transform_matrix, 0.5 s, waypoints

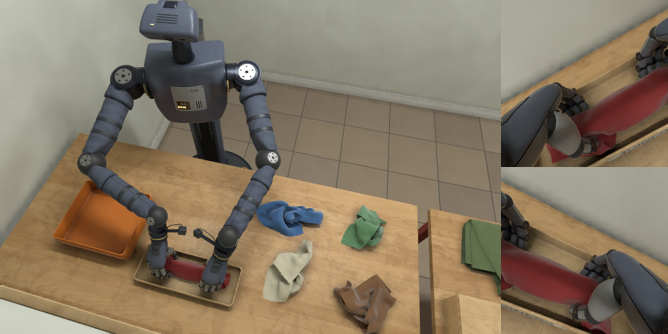R 671 -92 27, 8 21 -97, 94 -35 0, 51, tips 15 14 125, 21 79 126, 4 79 125, -13 79 122, -28 82 109. L 715 43 27, -7 -22 -97, -94 35 -1, 51, tips 14 -14 124, 21 -80 125, 4 -79 126, -13 -80 121, -27 -82 110. Base. Camera 1003 202 1219, -53 2 -85, 5 100 -1
right matrix: 0.342 0.936 0.081 0.671 0.912 -0.351 0.211 -0.092 0.226 0.001 -0.974 0.027; gripper: 0.051; thumb: 0.015 0.014 0.125; index: 0.021 0.079 0.126; middle: 0.004 0.079 0.125; ring: -0.013 0.079 0.122; little: -0.028 0.082 0.109
left matrix: -0.338 -0.938 -0.074 0.715 -0.911 0.346 -0.224 0.043 0.236 -0.008 -0.972 0.027; gripper: 0.051; thumb: 0.014 -0.014 0.124; index: 0.021 -0.080 0.125; middle: 0.004 -0.079 0.126; ring: -0.013 -0.080 0.121; little: -0.027 -0.082 0.110
base: 0.000 0.000 0.000

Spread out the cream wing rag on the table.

right matrix: 0.293 0.954 0.067 0.653 0.936 -0.301 0.181 -0.093 0.193 0.010 -0.981 0.082; gripper: 0.050; index: 0.021 0.080 0.126; ring: -0.013 0.080 0.122; little: -0.028 0.081 0.110
left matrix: -0.292 -0.955 -0.058 0.707 -0.935 0.297 -0.194 0.061 0.202 -0.003 -0.979 0.081; gripper: 0.050; thumb: 0.015 -0.014 0.124; index: 0.021 -0.079 0.125
